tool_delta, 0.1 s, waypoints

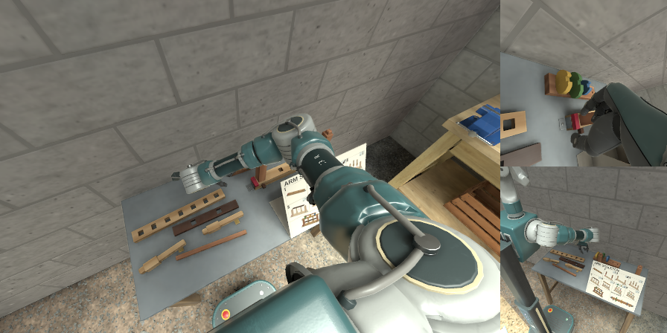R -95 701 411, 31 95 2, 22 -9 97, 20, tips 15 22 124, 15 71 126, 7 44 74, -10 41 66, -21 39 59. Base. Head -27 56. Camera 866, 0 83 56, 100 0 0

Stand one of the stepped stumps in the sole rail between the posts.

R487462521489501475499t500500500i500499500m500500500l500500500 B500500500 E499500
